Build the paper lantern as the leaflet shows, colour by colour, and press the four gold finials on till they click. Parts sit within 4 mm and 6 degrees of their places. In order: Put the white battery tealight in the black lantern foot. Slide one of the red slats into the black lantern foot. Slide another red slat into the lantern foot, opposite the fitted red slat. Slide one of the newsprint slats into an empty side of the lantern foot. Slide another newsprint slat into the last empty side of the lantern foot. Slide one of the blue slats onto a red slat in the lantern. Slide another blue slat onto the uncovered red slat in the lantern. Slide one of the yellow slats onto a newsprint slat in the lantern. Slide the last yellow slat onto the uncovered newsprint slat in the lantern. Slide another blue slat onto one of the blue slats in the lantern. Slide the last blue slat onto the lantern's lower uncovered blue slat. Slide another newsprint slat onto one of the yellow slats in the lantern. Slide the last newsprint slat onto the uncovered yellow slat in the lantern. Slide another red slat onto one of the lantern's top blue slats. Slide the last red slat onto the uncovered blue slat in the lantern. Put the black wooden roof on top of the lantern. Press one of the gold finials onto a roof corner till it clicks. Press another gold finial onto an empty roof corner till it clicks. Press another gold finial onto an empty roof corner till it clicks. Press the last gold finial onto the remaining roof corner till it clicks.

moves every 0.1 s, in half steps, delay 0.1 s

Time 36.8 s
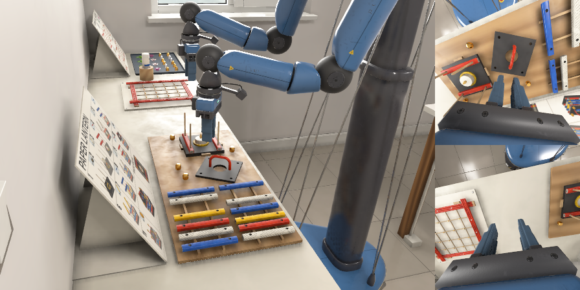C528 R477613600500600500525500403045e555574594 L496626498500600500477500403019e575572490

L487518419498462499500
L486522412498466499500
L486526406499468502500
L487528404499470502500
L485526408498474499500
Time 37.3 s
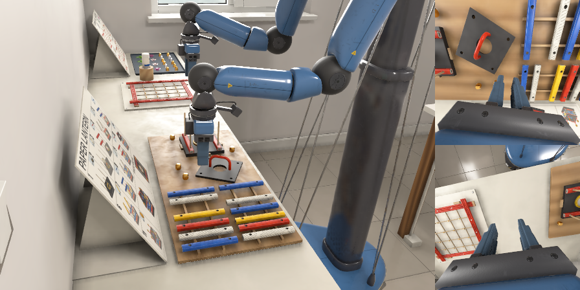C528 R477613600500600500525500403045e555574594 L492633474500600500511500401019e572571484

L488526422498482499500
L492524441
L494522465
L498518484
L500510496
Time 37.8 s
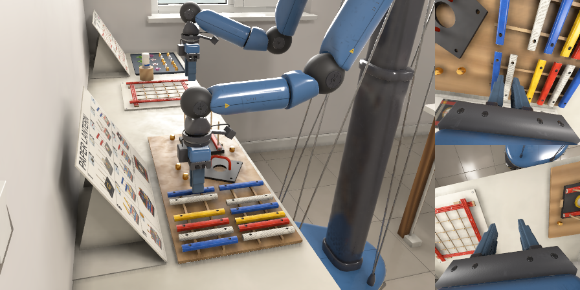C528 R477613600500600500525500403045e555574594 L489640456500600500525500403019e565568477

hold
hold
hold
hold
L503512499500498500503
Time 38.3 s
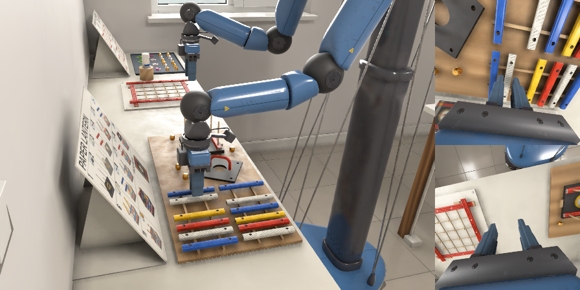C528 R477613600500600500525500403045e555574594 L489641455500600500524500403019e565568477

L503524497
L503526499502498501500
L502522501
L500512500
hold
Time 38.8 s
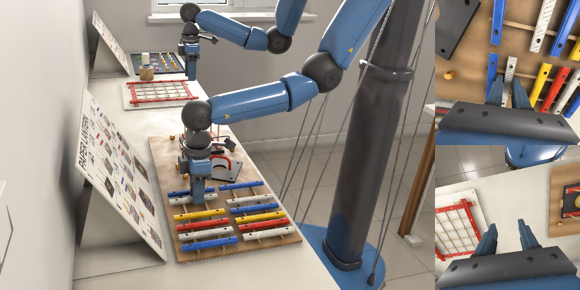C528 R477613600500600500525500403045e555574594 L490647455500600500526500403022e564567476

hold
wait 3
L502500501500500500488
hold
hold
hold
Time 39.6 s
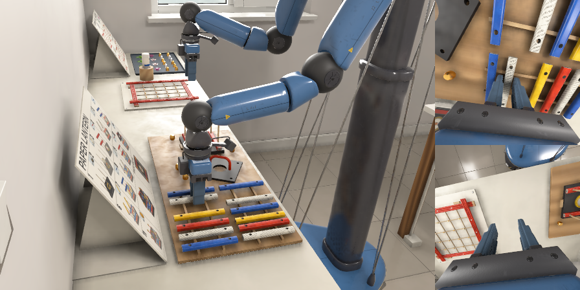C528 R477613600500600500525500403045e555574594 L490647455500600500526500403017e564567476

hold
hold
L500490500500500500494
L499476502
L499458513
L500438528
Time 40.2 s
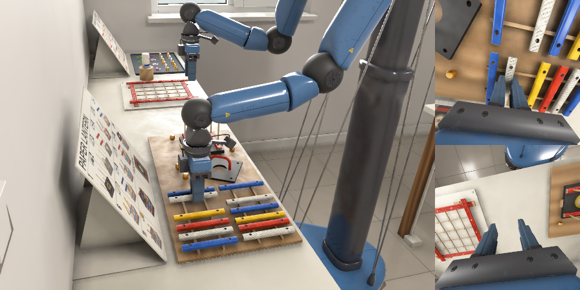C528 R477613600500600500525500403045e555574594 L490645455500600500526500403015e565568477

L501432552
L502440576
L500452591
L499464599
L498472603
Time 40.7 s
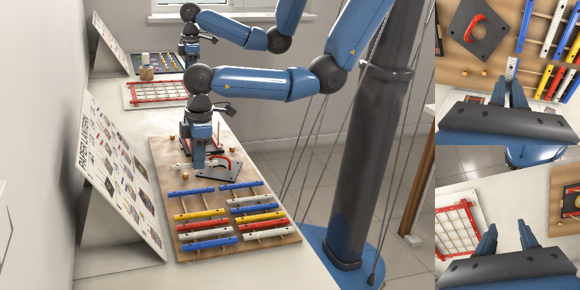C528 R478613600500600500525500403045e555574594 L490629471500600500526500403015e569570483

L500480603
L500484603
L500484603
L499482605
L499484605
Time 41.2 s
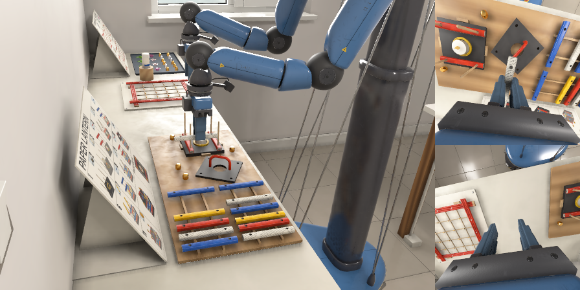C528 R477613600500600500525500403045e555574594 L490624497500600500526500403015e569570491

L499484605
L500484603
L501488600
L500492592
L500496580
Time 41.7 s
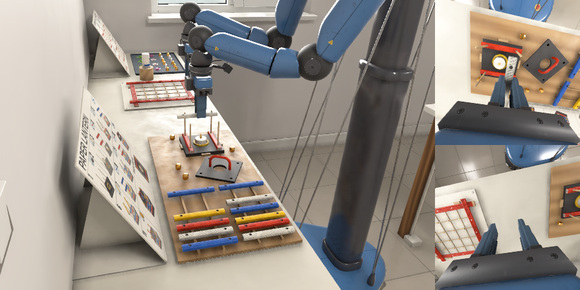C528 R477613600500600500525500403045e555574594 L489619528500600500526500403015e564567501

L500500565
L499508545
L499514523
L500512506
hold
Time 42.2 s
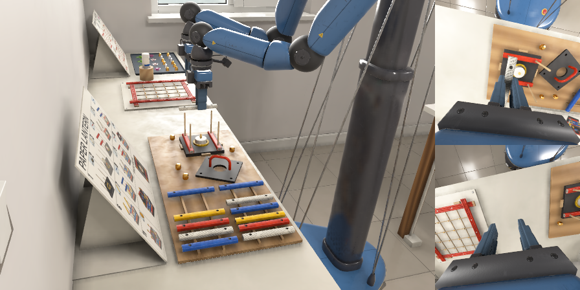C528 R477613600500600500525500403045e555574594 L489620544500600500526500403015e561564508

hold
L502500501
hold
hold
hold
